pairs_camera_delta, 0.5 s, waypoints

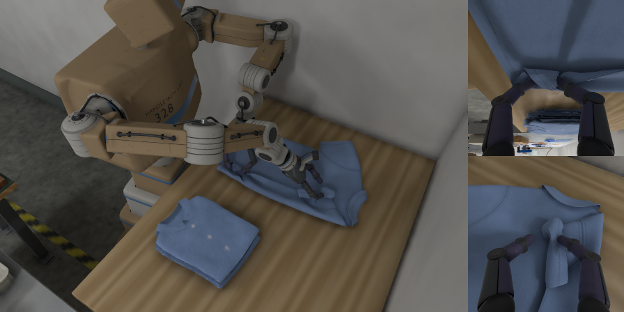R 266 97 1140, 71 52 48, -9 74 -67, 37, tips 0 -27 146, 0 27 146. L 10 38 1202, -15 86 48, 88 34 -33, 37, tips 0 27 146, 0 -27 146. Base. Camera 1744, -2 -67 -74

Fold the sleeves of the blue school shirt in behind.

R: position x=+5 y=-11 z=+11 grip=-1 thumb thumb_x=+0 thumb_y=+0 thumb_z=+0 index index_x=+0 index_y=-1 index_z=+0 | L: position x=+3 y=-7 z=+6 rotation rx=+2.3 ry=+0.8 rz=-0.8 grip=-15 thumb thumb_x=+0 thumb_y=-6 thumb_z=-1 index index_x=+0 index_y=+8 index_z=-1 | base forward=+0 left=+0 turn_left=+0.0
